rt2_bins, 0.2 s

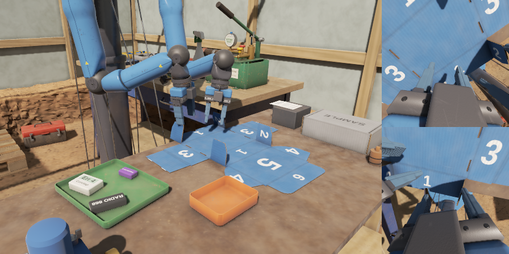R 387 -17 87, 2 13 -99, 21 -97 -12, 72. L 453 69 67, -3 -17 -98, -81 -57 12, 48. Base. Camera 1081 -767 440, -62 70 -36, 75 66 0

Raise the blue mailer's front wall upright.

0 125 118 129 117 122 196 0 144 109 124 128 116 61 36 128 128 128
